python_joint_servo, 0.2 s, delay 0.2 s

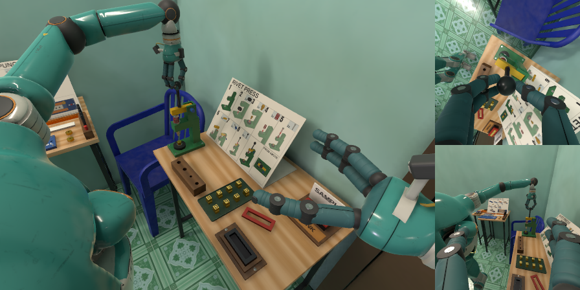R joints 52 38 12 100 -52 92 -128, 400 -147 453, -22 97 -7, 97 23 3, 126, tips 0 -75 146, 12 74 147, -12 74 147. L joints 101 88 -82 75 106 -96 -141, 487 484 315, 0 -2 -100, 88 48 -1, 23, tips 0 20 145, 12 -20 146, -12 -20 146. Torso joints 470. Base. Camera 191 -274 670, 41 65 -63, 85 -53 0
right.servo_j([0.907, 0.667, 0.209, 1.749, -0.905, 1.613, -2.243])
right.gripper.move(0.126)
right.move_thumb(0.000, -0.075, 0.146)
right.move_index(0.012, 0.074, 0.147)
right.move_middle(-0.012, 0.074, 0.147)
left.servo_j([1.766, 1.538, -1.426, 1.314, 1.843, -1.668, -2.467])
left.gripper.move(0.023)
left.move_thumb(0.000, 0.020, 0.145)
left.move_index(0.012, -0.020, 0.146)
left.move_middle(-0.012, -0.020, 0.146)
torso.move(0.470)
base.move(0.000, 0.000, 0.000)

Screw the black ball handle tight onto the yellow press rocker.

right.servo_j([0.911, 0.669, 0.211, 1.752, -0.904, 1.611, -2.239])
left.servo_j([1.777, 1.531, -1.428, 1.308, 1.842, -1.681, -2.970])
left.gripper.move(0.009)
left.move_thumb(0.000, -0.003, 0.135)
left.move_index(0.012, -0.001, 0.139)
left.move_middle(-0.012, -0.001, 0.139)
torso.move(0.469)
